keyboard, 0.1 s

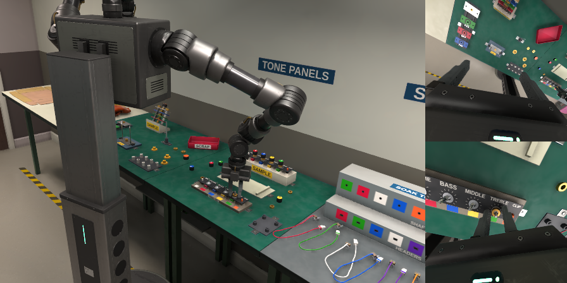R 113 731 1241, 0 100 0, 97 0 -25, 26. L -430 257 1892, 0 100 0, 88 0 -47, 110. Base. Camera 778, 1 38 93, 100 -3 0

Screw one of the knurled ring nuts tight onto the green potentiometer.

R> r1 q12 z7
